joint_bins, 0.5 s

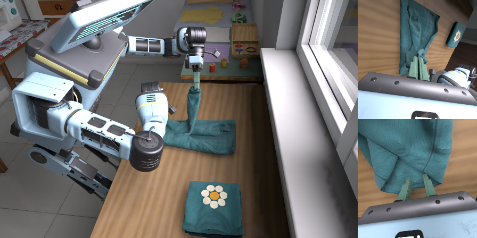R joints 107 18 -90 123 76 -96 105, 340 -28 15, 0 -3 -100, 0 -100 3, 30. L joints 98 33 -47 108 -91 91 -115, 507 83 178, 5 -55 -83, -3 -83 55, 2. Torso joints 323. Base. Camera 605 -885 798, -15 76 -63, 99 14 -6

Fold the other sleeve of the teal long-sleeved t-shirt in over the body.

128 142 129 137 129 128 123 177 128 128 128 128 128 128 128 0 128 128 128 128
